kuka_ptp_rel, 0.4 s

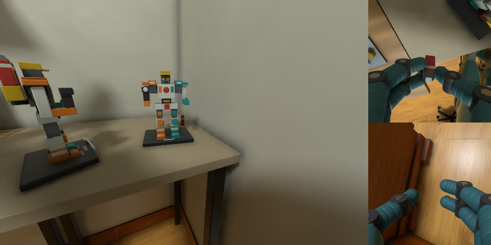R joints 41 -11 146 44 86 23 88, -127 -243 275, -62 -1 -78, 52 74 -42, 25, tips 0 -22 145, 12 21 147, -12 21 147. L joints 121 136 -79 128 -61 107 -53, 243 447 972, -19 -6 -98, 26 -96 0, 8, tips 0 13 145, 12 -12 147, -12 -13 146. Torso joints 370. Base. Head 16 17. Camera 183 26 938, 92 27 -29, 28 -96 0

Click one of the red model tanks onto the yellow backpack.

R: PTP_REL {A1 -0.01, A2 0.00, A3 0.02, A4 0.00, A5 0.03, A6 -0.03, A7 -0.05}
R: GRIP(25.7)
L: PTP_REL {A1 -2.26, A2 -18.04, A3 8.46, A4 -12.29, A5 2.77, A6 3.55, A7 12.62}
L: GRIP(0.0)
